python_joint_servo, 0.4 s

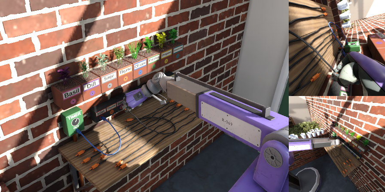R joints 17 80 184 51 -61 -131, 799 -93 90, 61 -7 -79, 12 99 0, 0, tips 16 43 122, 16 59 122, 6 36 82, -8 29 70, -17 31 62. Torso joints 712. Base. Camera -41 696 878, 58 -62 -53, -73 -68 0
arm.servo_j([0.295, 1.398, 0.184, 0.882, -1.072, -2.291])
arm.gripper.move(0.000)
arm.move_thumb(0.016, 0.043, 0.122)
arm.move_index(0.016, 0.059, 0.122)
arm.move_middle(0.006, 0.036, 0.082)
arm.move_ring(-0.008, 0.029, 0.070)
arm.move_little(-0.017, 0.031, 0.062)
torso.move(0.712)
base.move(0.000, 0.000, 0.000)

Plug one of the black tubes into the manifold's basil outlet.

arm.servo_j([0.294, 1.400, 0.195, 0.881, -1.069, -2.288])
arm.move_thumb(0.018, 0.066, 0.111)
arm.move_index(0.020, 0.038, 0.114)
arm.move_middle(0.007, 0.035, 0.076)
arm.move_ring(-0.008, 0.029, 0.065)
arm.move_little(-0.016, 0.031, 0.059)
